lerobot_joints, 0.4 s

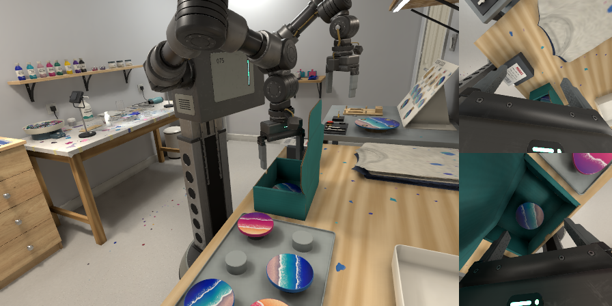R joints 111 18 -114 119 -66 9 -151, 447 -132 131, 0 0 -100, -35 -94 0, 110. L joints 139 28 -126 123 -59 30 -116, 439 222 270, 0 0 -100, 91 -43 0, 110. Torso joints 722. Base. Camera 879 -711 449, -70 61 -37, 68 73 -8
{"right_j1.pos": 110.7, "right_j2.pos": 18.0, "right_j3.pos": -114.1, "right_j4.pos": 118.5, "right_j5.pos": -65.7, "right_j6.pos": 9.1, "right_j7.pos": -151.3, "right_grip.pos": 100, "left_j1.pos": 138.6, "left_j2.pos": 28.2, "left_j3.pos": -126.2, "left_j4.pos": 123.0, "left_j5.pos": -59.1, "left_j6.pos": 29.7, "left_j7.pos": -115.9, "left_grip.pos": 100, "t1.pos": 722.2, "forward.pos": 0.0, "left.pos": 0.0, "turn_left.pos": 0.0}

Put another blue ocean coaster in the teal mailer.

{"right_j1.pos": 114.4, "right_j2.pos": 30.0, "right_j3.pos": -116.9, "right_j4.pos": 117.7, "right_j5.pos": -68.0, "right_j6.pos": 12.6, "right_j7.pos": -146.9, "right_grip.pos": 100, "left_j1.pos": 138.3, "left_j2.pos": 28.4, "left_j3.pos": -126.4, "left_j4.pos": 123.1, "left_j5.pos": -59.0, "left_j6.pos": 29.4, "left_j7.pos": -116.0, "left_grip.pos": 100, "t1.pos": 724.4, "forward.pos": -0.2, "left.pos": 0.0, "turn_left.pos": 0.0}
